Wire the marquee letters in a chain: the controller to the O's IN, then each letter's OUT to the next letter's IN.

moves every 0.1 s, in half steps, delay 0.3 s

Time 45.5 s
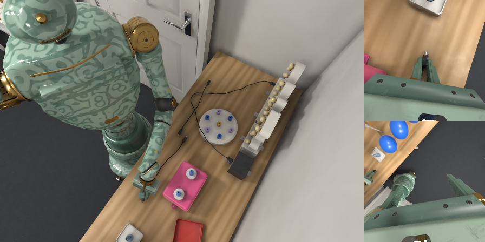C566 R338660212500600499412500453110e330602284 L451772273480587454408500540013e476720369

L503356545479530512500
L505352548476538517500
L509348550474542521500e572474518
L508348553474542526500e571468510
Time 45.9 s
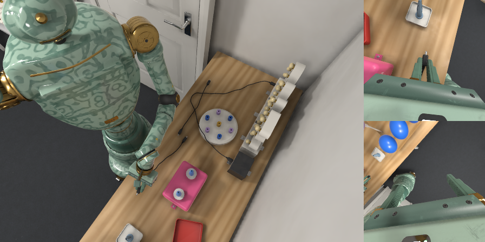C566 R338660212500600500412500453110e330602284 L449748280473583450412500547013e482721375

L507350554477544526500e574460501
L507348554478544528500e571452493
L509348557479542530500e566448489
L520352562483538527500e563446495
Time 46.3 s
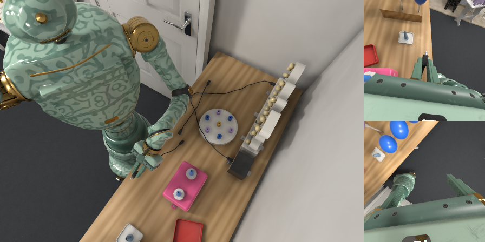C566 R338659212500600499412500453110e330602284 L451716291448567447429500570013e497716379

L536364568486530525500e559448507
L569396576490508517500e562454552
L600432581497484507500e561458599
L622466585503466498500e549460637
